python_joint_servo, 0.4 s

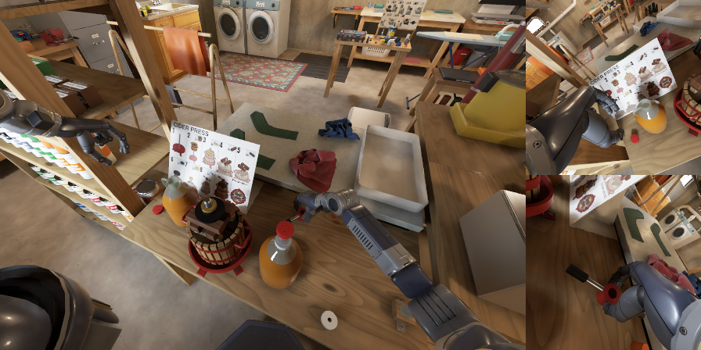R joints 39 38 -74 76 42 -52 -10, 548 -99 816, 1 -1 -100, 79 61 0, 34, tips 15 23 124, 24 72 125, 6 72 125, -10 41 57, -21 41 52. L joints 83 85 -68 74 103 -79 -25, 480 470 1121, -2 -14 -99, -95 30 -3, 37, tips 15 -21 124, 24 -73 126, 6 -73 125, -10 -40 66, -21 -39 60. Torso joints 633. Base. Camera 113 11 1493, 67 8 -74, 12 -99 0
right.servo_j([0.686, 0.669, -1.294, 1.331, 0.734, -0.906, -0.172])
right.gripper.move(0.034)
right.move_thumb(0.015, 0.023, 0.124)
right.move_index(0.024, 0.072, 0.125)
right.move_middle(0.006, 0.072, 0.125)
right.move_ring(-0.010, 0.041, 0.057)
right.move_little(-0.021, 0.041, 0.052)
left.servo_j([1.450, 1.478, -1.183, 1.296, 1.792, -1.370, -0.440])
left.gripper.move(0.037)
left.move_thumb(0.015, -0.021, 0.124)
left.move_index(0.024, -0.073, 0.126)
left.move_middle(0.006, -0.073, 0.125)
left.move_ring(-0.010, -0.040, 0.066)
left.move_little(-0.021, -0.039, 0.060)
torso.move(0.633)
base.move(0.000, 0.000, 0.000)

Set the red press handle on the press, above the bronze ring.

right.servo_j([0.624, 0.822, -1.232, 1.520, 0.903, -1.139, -0.203])
right.gripper.move(0.019)
right.move_thumb(0.017, 0.050, 0.116)
right.move_index(0.022, 0.057, 0.122)
right.move_middle(0.006, 0.058, 0.121)
right.move_ring(-0.011, 0.042, 0.056)
right.move_little(-0.021, 0.042, 0.052)
left.servo_j([1.451, 1.477, -1.184, 1.297, 1.792, -1.370, -0.441])
left.move_index(0.024, -0.072, 0.126)
left.move_middle(0.006, -0.072, 0.125)
base.move(0.000, 0.000, -0.001)
